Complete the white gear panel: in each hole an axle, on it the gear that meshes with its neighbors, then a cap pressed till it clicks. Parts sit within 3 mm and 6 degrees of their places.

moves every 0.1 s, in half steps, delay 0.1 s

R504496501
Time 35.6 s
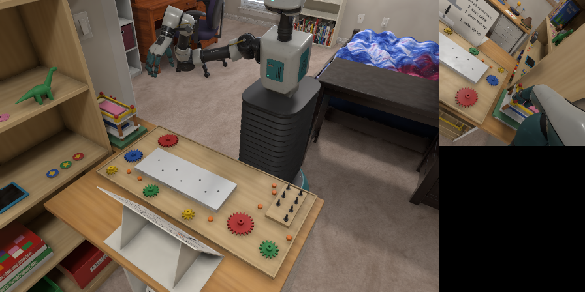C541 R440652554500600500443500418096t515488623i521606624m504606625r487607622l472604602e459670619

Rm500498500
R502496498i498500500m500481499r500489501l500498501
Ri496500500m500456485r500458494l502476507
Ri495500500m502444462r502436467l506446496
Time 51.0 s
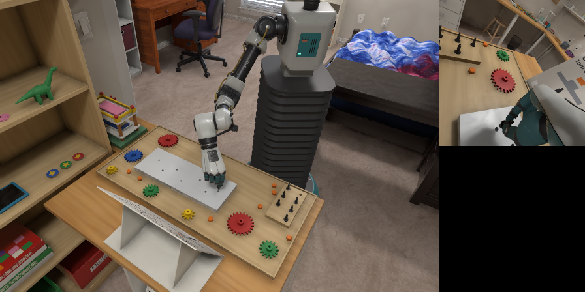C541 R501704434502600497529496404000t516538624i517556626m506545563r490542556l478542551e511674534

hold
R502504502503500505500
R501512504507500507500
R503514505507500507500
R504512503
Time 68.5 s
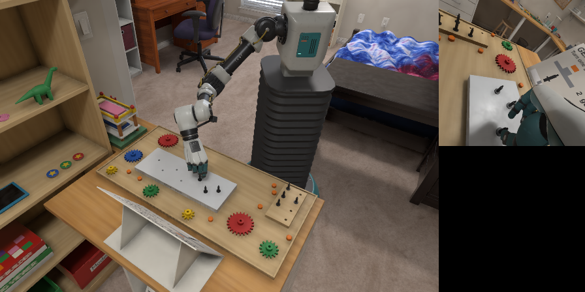C541 R489703447502600497537497407011t515529624i515565625m507544568r490541560l478540554e496669546

R604482464m500500505r500499505
R608490462502500502500
R610494461m499500502r500499503
R612496461
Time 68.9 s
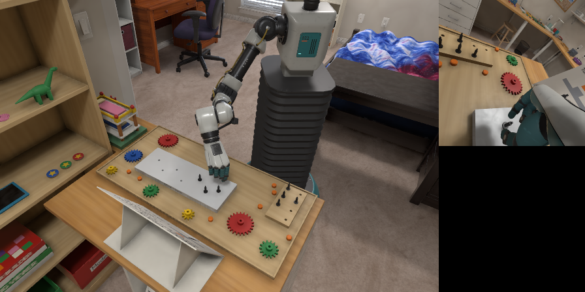C541 R507702440501600498537498407010t515529624i515565625m507544573r490540565l478540559e508675539

R610496463502500500500
R608496462m500500501
R608496462502500502500
R610498463
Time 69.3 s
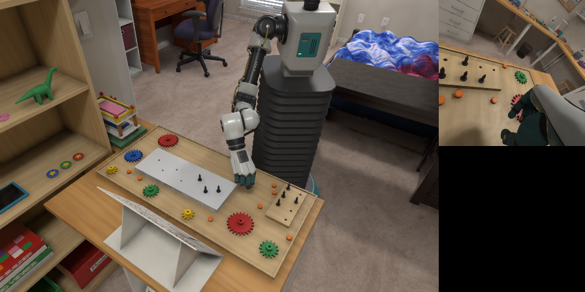C541 R531702430501600499537499407010t515529624i515565625m506543574r490540566l478540559e534679526

R608498462
R600500465
R582504473
R559510482
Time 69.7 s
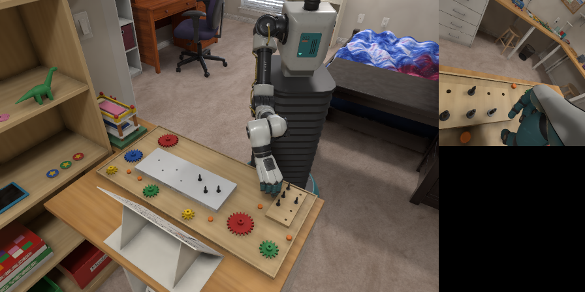C541 R551702422500600500537500407010t515529624i515565625m506543574r490540566l478540559e552676519

R536516491500500502500
R515510496
hold
R502496502
